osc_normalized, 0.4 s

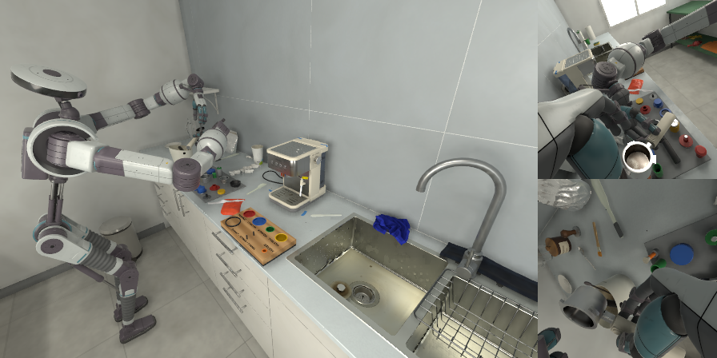R 693 18 247, -49 87 10, 21 22 -95, 16, tips 23 42 152, 35 79 155, 9 79 154. L 756 74 349, -21 7 -98, 2 100 6, 85, tips 21 -6 153, 33 -111 154, 9 -111 155. Base. Camera 117 -1470 696, 54 71 -45, 77 -63 -5

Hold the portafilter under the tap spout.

[0.000, 0.000, 0.000, 0.000, 0.000, 0.000, 0.97, 0.000, 0.000, 0.000, 0.000, 0.000, 0.000, 0.000, 0.000, 0.000, -0.231, 0.288, 0.111, -0.213, -0.226, 0.462, -0.42, 0.000, 0.000, 0.000, 0.000, 0.000, 0.000, 0.000, 0.000, 0.000, 0.000, 0.000, 0.000]
